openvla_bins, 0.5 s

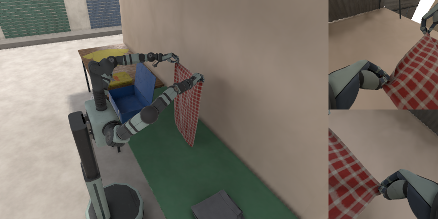R 232 -187 1372, 61 15 78, 44 -88 -17, 0, tips 12 44 101, 15 49 106, 2 46 105, -10 41 102. L 96 -349 1589, 80 55 26, -59 60 54, 0, tips 11 -44 101, 18 -45 105, 2 -47 105, -11 -41 102. Base. Camera 1330, 2 -80 -59

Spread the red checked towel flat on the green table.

128 128 128 128 128 128 0 128 128 128 128 128 128 128 128 128 128 128 128 129 128 126 128 128 128 0 128 128 128 128 128 128 128 128 128 128 128 128 128 128 128
